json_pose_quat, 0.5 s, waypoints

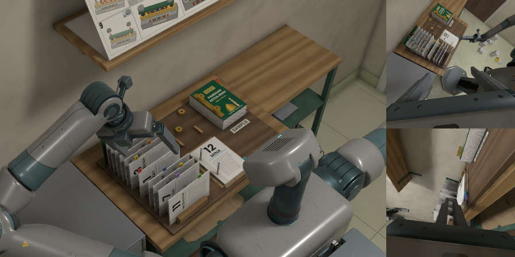R 398 -334 65, 78 63 3, 9 -7 -99, 13. L 415 85 419, -4 -45 -89, -74 -59 33, 128. Base. Camera -319 632 1512, 49 -46 -74, -65 -76 5
{"right": {"position": [0.398, -0.334, 0.065], "rotation": [0.628, -0.645, 0.265, -0.345], "gripper": 0.013}, "left": {"position": [0.415, 0.085, 0.419], "rotation": [0.218, 0.888, -0.397, 0.076], "gripper": 0.128}, "base": [0.000, 0.000, 0.000]}

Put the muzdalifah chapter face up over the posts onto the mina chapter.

{"right": {"position": [0.409, -0.285, 0.123], "rotation": [0.609, -0.700, -0.032, -0.372]}, "left": {"position": [0.416, 0.085, 0.418]}}
